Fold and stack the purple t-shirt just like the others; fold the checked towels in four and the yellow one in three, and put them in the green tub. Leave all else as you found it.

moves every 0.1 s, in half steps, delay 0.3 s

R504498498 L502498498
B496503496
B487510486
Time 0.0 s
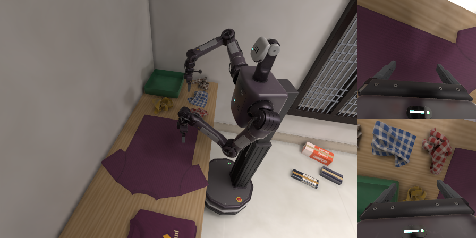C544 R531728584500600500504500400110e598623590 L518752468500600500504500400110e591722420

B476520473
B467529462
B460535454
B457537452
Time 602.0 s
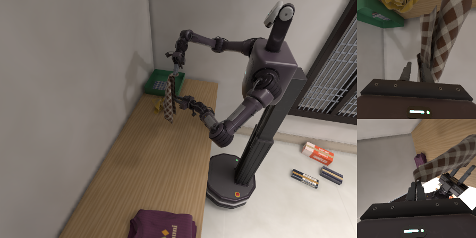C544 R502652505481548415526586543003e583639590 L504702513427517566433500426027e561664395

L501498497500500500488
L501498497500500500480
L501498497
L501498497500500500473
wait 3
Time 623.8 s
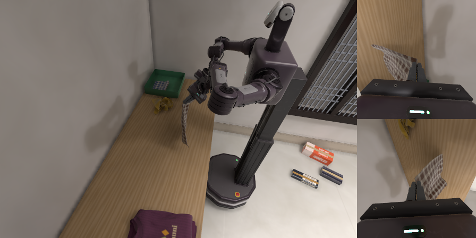C544 R533684517440580492578556473002e585631594 L518674466435575509430436532002e549601392

R506474513522504501500e478394446 L516508491495484498500e495454557
R504480509516502501500e487426457 L513504494496488500500e498466543
R504486505511502499500e494458472 L509502496497492499500e499480527
R503492503e496482486 L506502499e501492511
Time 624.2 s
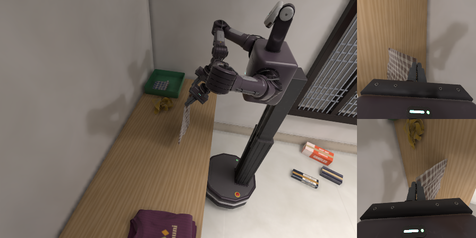C544 R534678521440579508577560481002e578603584 L520676463436576497426438525002e547589405

R503496501503500501500
hold
hold
hold
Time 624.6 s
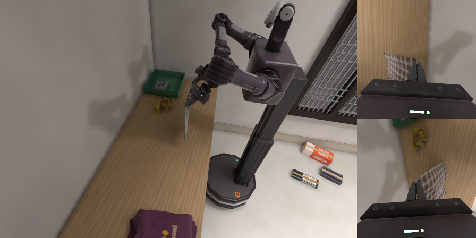C544 R534677522440579513577561484002e577596580 L521677463436577494424439523002e548586409

hold
hold
L504498500
hold
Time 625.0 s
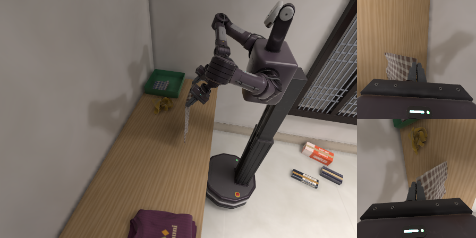C544 R534677522440579513577561484002e577596580 L521677463436577494424439523002e548586408

hold
hold
hold
hold
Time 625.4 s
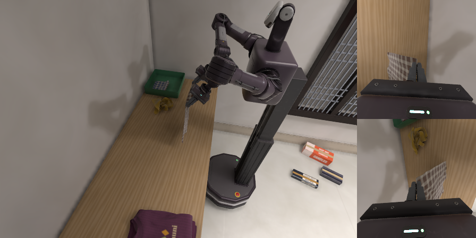C544 R534677522440579513577561484002e577596580 L522677463436577494424439523002e548586408

hold
hold
hold
hold
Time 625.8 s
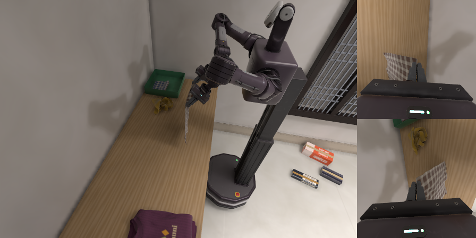C544 R534677522440579513577561484002e577596580 L522677463436577494424439523002e548586408

hold
hold
hold
hold
